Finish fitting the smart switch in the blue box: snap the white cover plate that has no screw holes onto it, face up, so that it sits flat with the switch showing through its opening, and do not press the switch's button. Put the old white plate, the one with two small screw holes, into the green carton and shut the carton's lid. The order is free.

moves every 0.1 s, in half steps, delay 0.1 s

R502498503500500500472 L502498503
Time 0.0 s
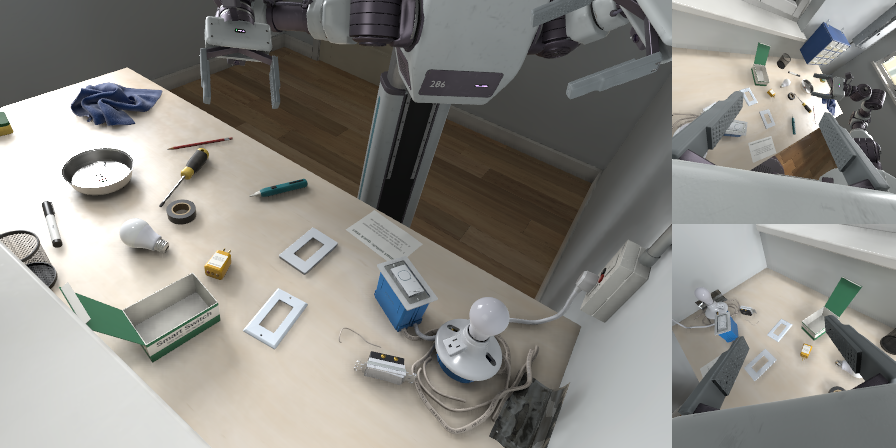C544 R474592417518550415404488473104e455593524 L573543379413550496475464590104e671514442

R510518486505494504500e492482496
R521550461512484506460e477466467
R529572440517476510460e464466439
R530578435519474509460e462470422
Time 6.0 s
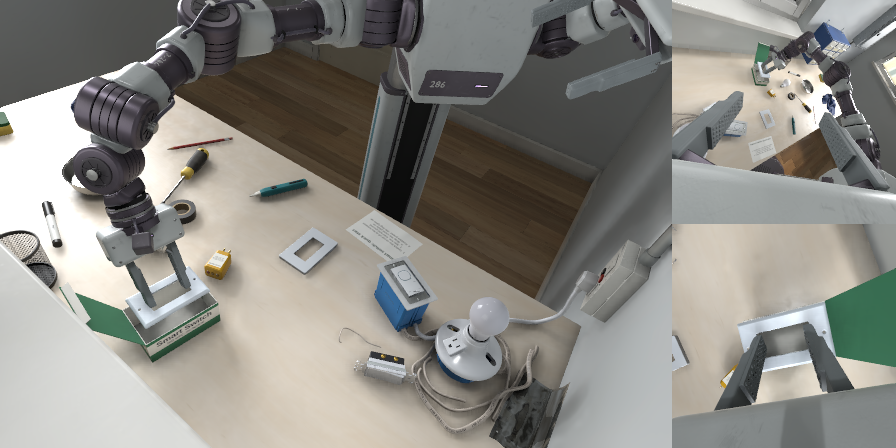C544 R452650355530590469428500431049e459569432 L573543379413550496475464590104e671514442

hold
hold
R501498502
R502510503
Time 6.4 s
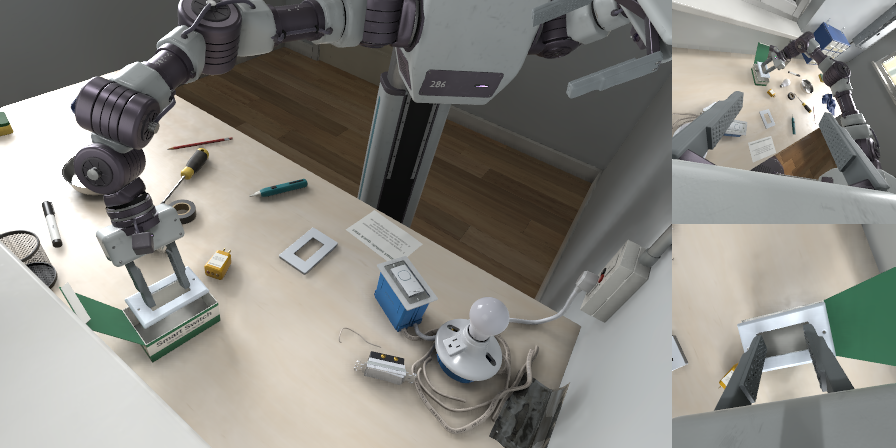C544 R452650355529590469428500431049e459570432 L573543379413550496475464590104e671514442

R503532505500502500500
R503550505
R502554503
R504552502500500500500
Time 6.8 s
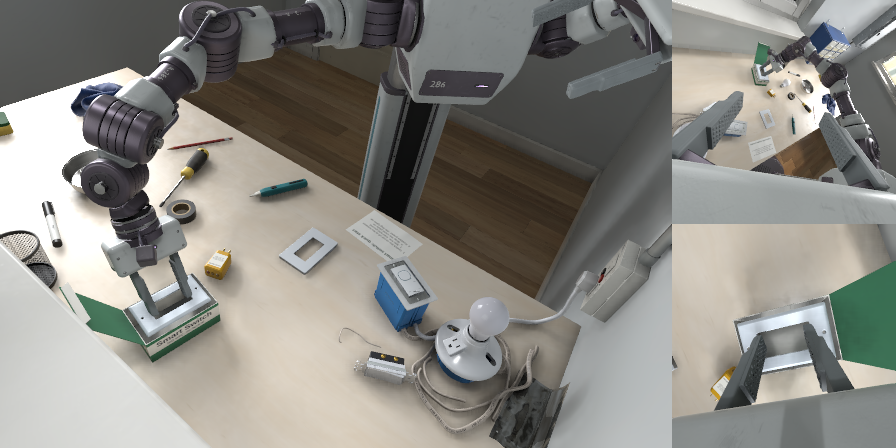C544 R452658355529591469427500432049e459573432 L573543379413550496475464590104e671514442

R504552502
R502546503
R500538503
R501524502
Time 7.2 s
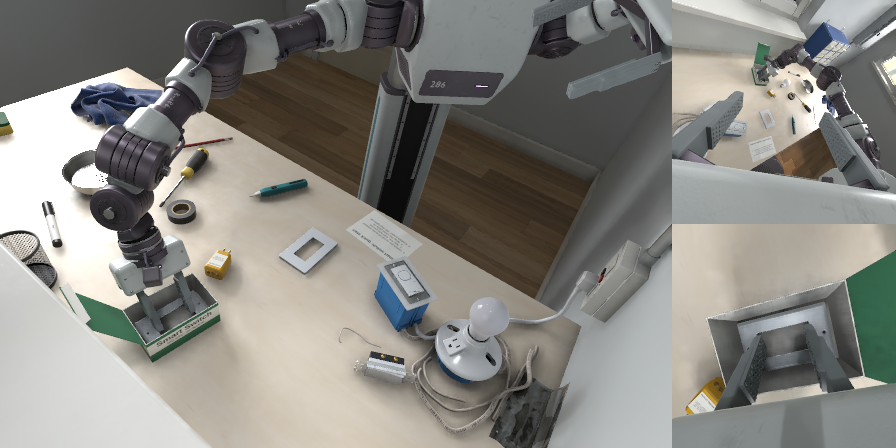C544 R452669355529591469427500432049e461579430 L573543379413550496475464590104e671514442

hold
R502498503
hold
R502498503500500500490
R502498503500500500490
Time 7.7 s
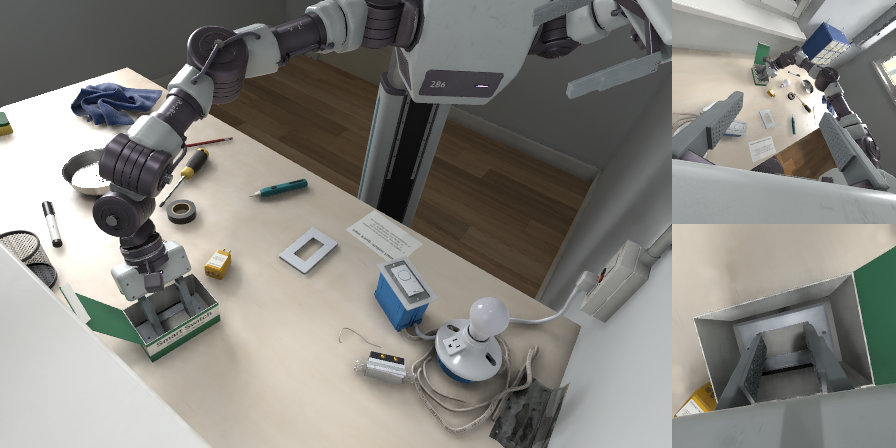C544 R452671355529591469427500432049e462581429 L573543379413550496475464590104e671514442

R502498503500500500490
R502496503501500502492
hold
hold
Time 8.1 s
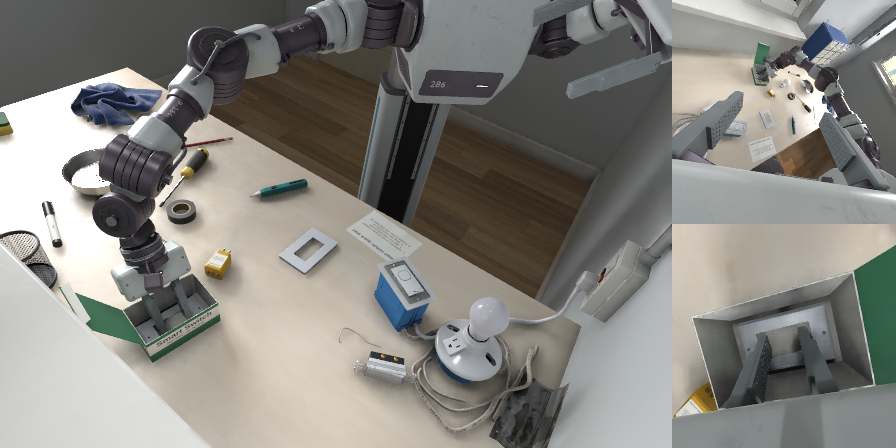C544 R452672355529591470427500432032e462581429 L573543379413550496475464590104e671514442

hold
hold
R502452503
R502406503
R500384503497502500500
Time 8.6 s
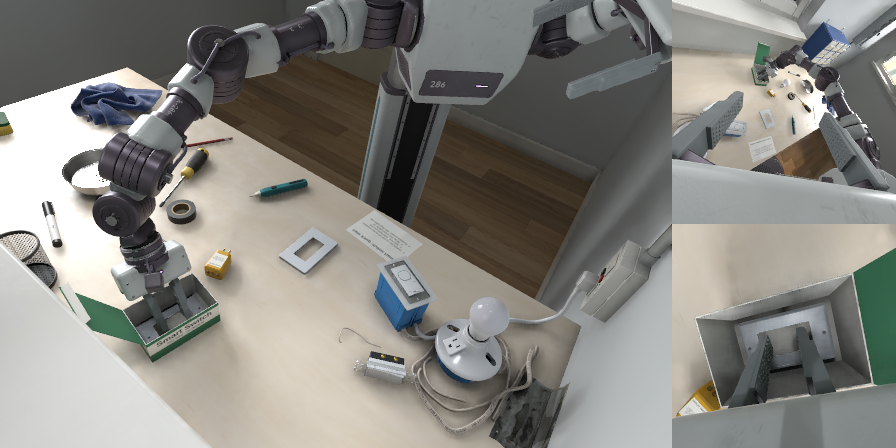C544 R452669355529591470427500431031e462579429 L573543379413550496475463590104e671514442

R495390503496506498503
R478412501490514493500
R462436498483524490520
R450454499479528488500
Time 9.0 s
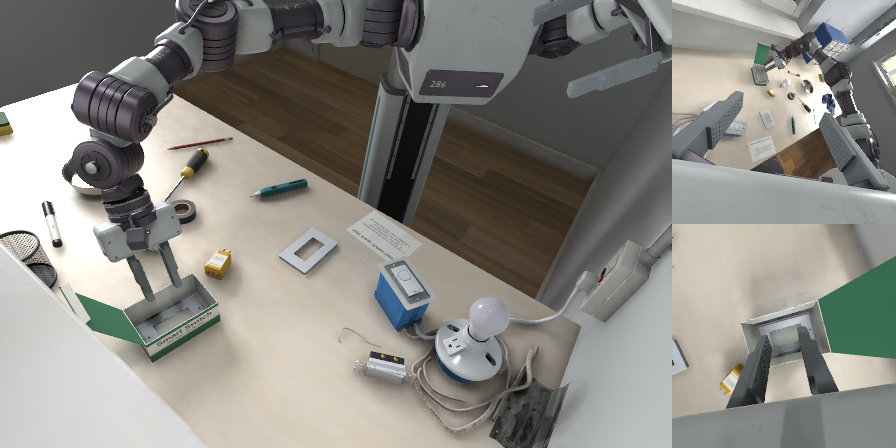C544 R450647355529589464424499435034e457569435 L574543380413550496475464590104e671514442

R450462499476528487532
R449466497476530487500
R450466496476530487524
R450468496477530489500
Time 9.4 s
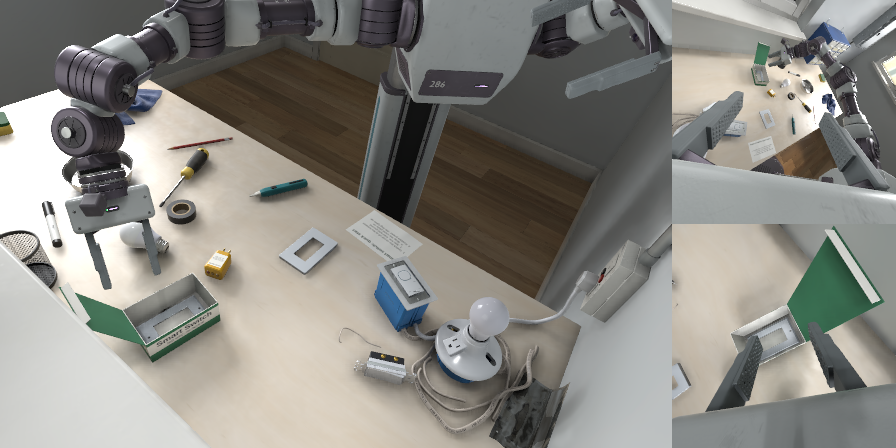C544 R439639353527579445412498453065e450571448 L573543379413550496475464590104e671514442

R453474489477528489500
R472500468484520492500
R495528447489514495500
R513548435
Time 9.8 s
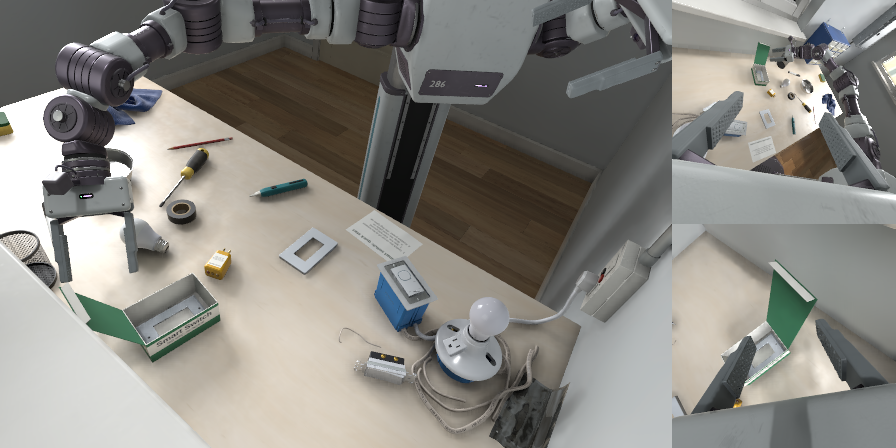C544 R429635350521568430404500471080e447573454 L573543380413550496475464590104e671514442

R522548441
R529520472
R533488511
R537466538
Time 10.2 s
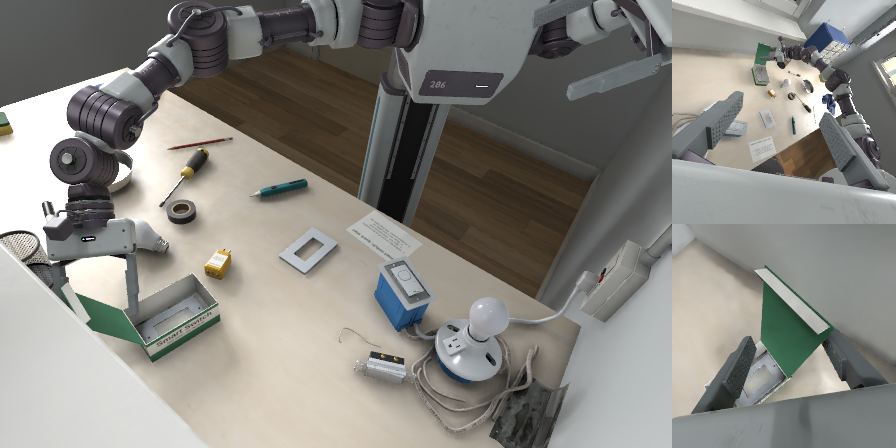C544 R433644338520567428404500474080e452577445 L573543379413550496475463590104e671514442

R544462545
R554468548
R560476550
R567486556
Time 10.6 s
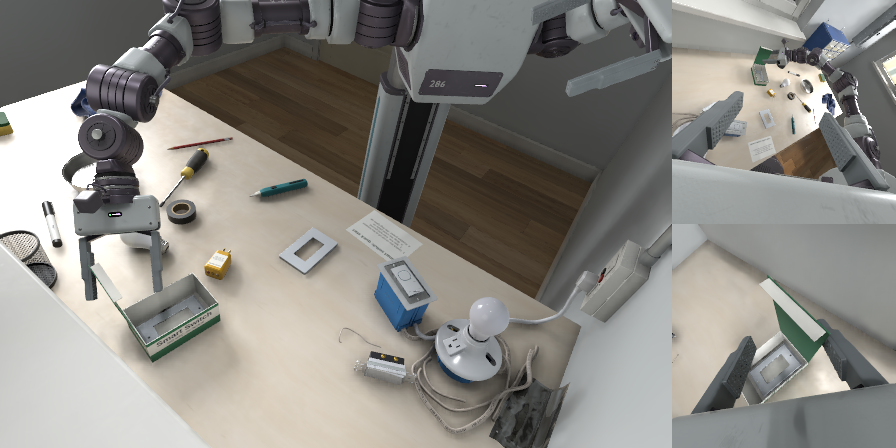C544 R443637348519567428403499474080e445573462 L573543380413550496475464590104e672514442

R573498561
R576516559e493504549
R575536554e495510538 Le497508495
R565554547
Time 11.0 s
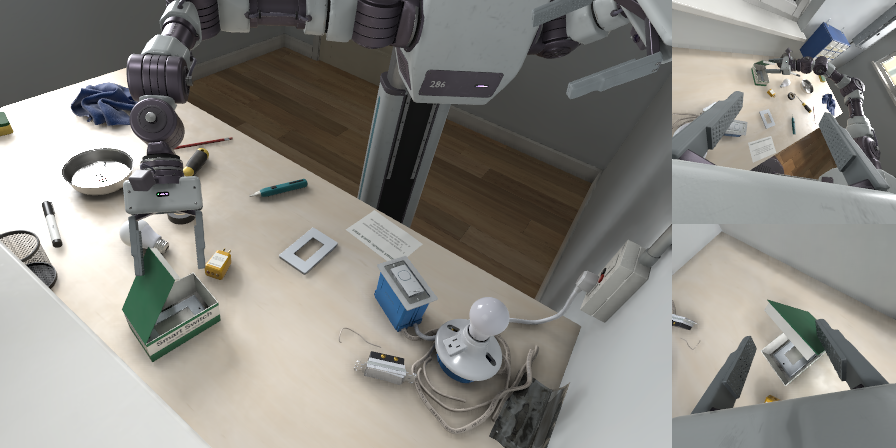C544 R456637359518567428403499474080e443573472 L573543379413550496475464590104e671514442

R550562536
R536568526
R522558517
R511534512
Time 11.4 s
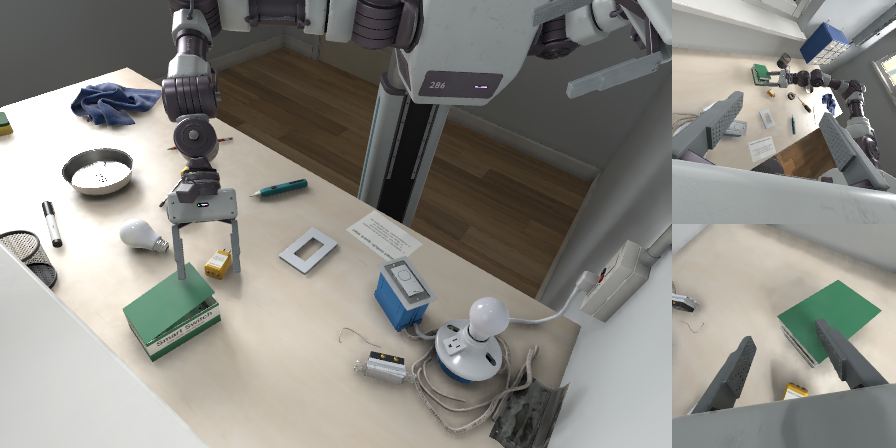C544 R467650367519567428403499474080e443574475 L573543379413550496475464590104e671515442

hold
R502498503
hold
hold
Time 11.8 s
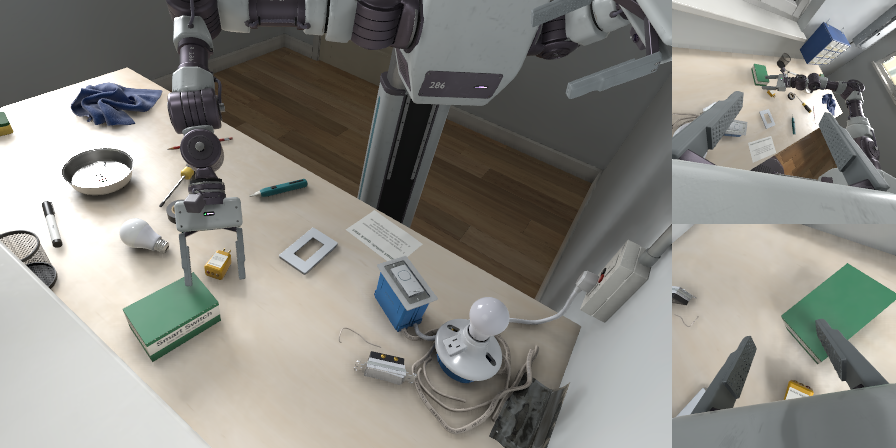C544 R468655368519567428403500474080e443575474 L573543379413550496475464590104e671515442

hold
R500500500
hold
hold
hold
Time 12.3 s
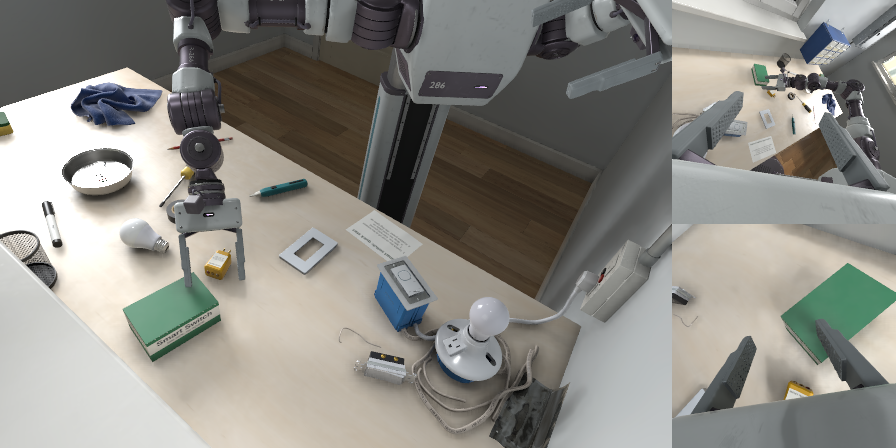C544 R468655367519567428403500474080e443575473 L573543379413550496475464590104e671515442

R501494502e501498494 L502496503e495494496
R501488502e501490494 L502488503e495488496
R501476502e501480494 L502478503e497480495
R502466503e501470494 L502468503e497470495
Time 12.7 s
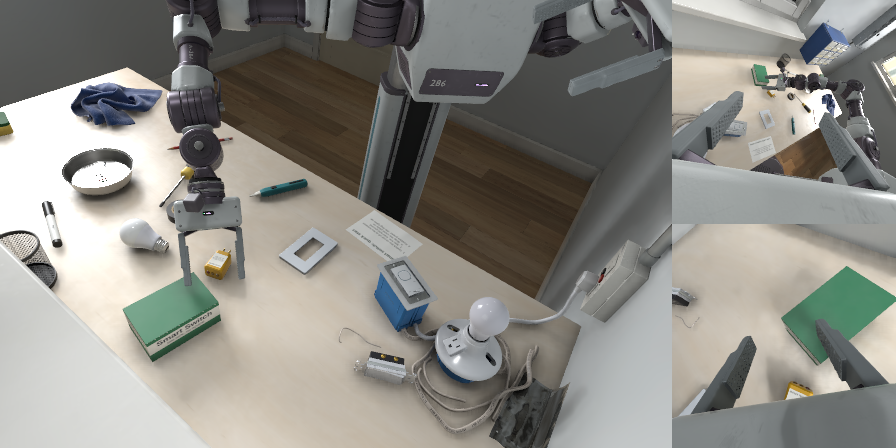C544 R468654367519567428403500474080e443574473 L573541379413550496475463590104e671513442

R503454500e500460497 L502456503e497462495
R501446502e500456497 L502446503e495458496
R501444502e500456500 L502446503e495458496
R501450502e500458497 L501452504e495458496
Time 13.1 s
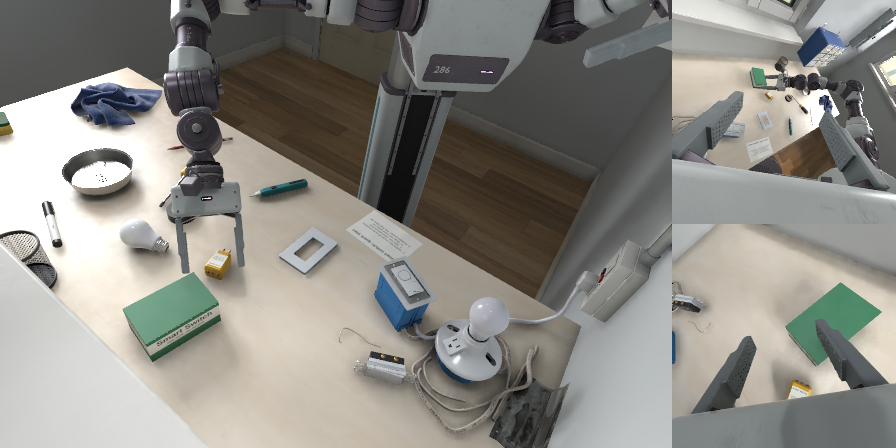C544 R468644367519567428403499474080e443566473 L573532379413550496475464590104e671505442

R501456502e499460496 L502456503e497460495
R501456502e501458494 L501456502e497460495
R502454503e499456496 L501454502e497458495
R502454503e499456496 L502454503e497458495
